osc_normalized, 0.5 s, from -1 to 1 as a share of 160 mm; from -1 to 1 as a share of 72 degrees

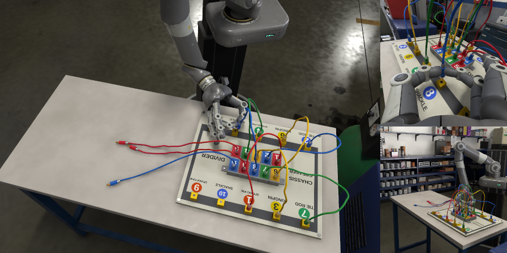R 455 -112 81, 88 38 -28, 41 -91 9, 4, tips 0 -16 158, 30 95 177, 0 11 160, -30 95 176. Base. Camera 986 -405 919, -55 12 -83, 22 98 0

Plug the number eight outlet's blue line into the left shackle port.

[0.043, 0.024, -0.008, 0.001, -0.004, -0.021, 1.00, 0.000, 0.000, 0.000, 0.000, 0.000, 0.000, 0.000, 0.000, 0.000, 0.000, 0.000, 0.000, 0.000, 0.000, 0.000]
